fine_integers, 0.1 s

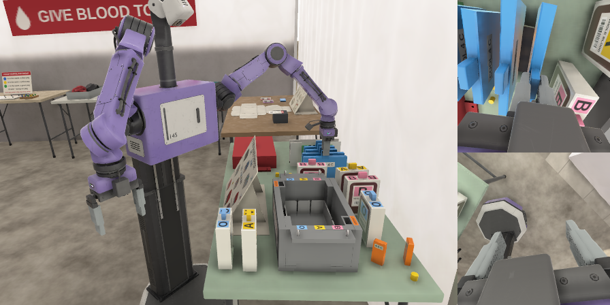R 374 -406 323, 0 0 -100, 0 -100 0, 94. L 382 608 181, 0 0 -100, 64 -77 0, 15. Base. Camera 1016 -671 724, -66 66 -36, 72 69 -5
37407,-40551,32345,-31414,-6,-14,9400,38184,60755,18110,-29507,-10738,-36,1462,0,0,0

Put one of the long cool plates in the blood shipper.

37399,-40562,32344,-31409,-4,-18,9400,38148,60716,18113,-29472,-10729,-33,17,3,0,-2
